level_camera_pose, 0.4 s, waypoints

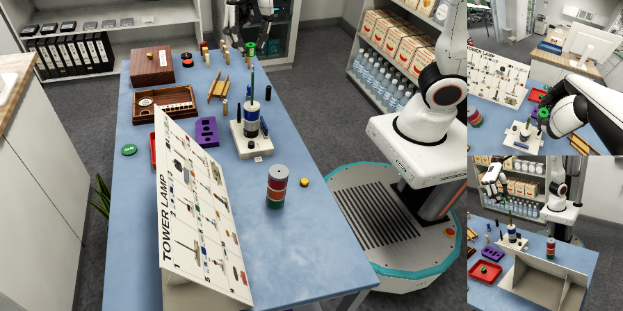R 40 393 805, 5 94 -33, -99 1 -13, 20, tips 22 46 176, 33 87 178, 9 88 178, -14 61 79, -31 60 72. Base. Camera 710, -1 71 70, 100 2 0
R510598451505594467401501487020t500500500i500500500m500500500r500500500l500500500 B500500500

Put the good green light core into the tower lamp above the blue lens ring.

R511600443504594467401500489005t501509498i499496498m500495498l501500500
